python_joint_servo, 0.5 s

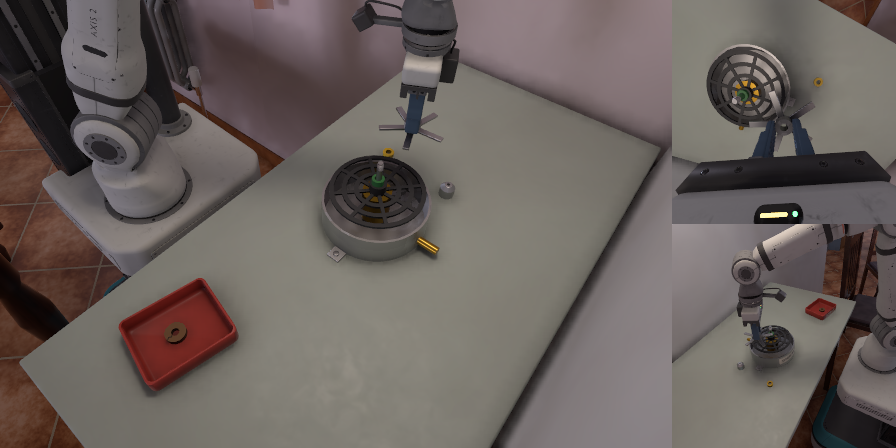R joints -37 13 100 0 67 8, 446 289 166, 1 0 -100, -48 88 0, 24. Torso joints 363. Camera 719 -205 604, -40 47 -79, 75 66 1
arm.servo_j([-0.644, 0.220, 1.743, -0.002, 1.170, 0.140])
arm.gripper.move(0.024)
torso.move(0.363)

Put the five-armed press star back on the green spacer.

arm.servo_j([-0.497, 0.128, 1.874, -0.006, 1.133, -0.004])
arm.gripper.move(0.015)
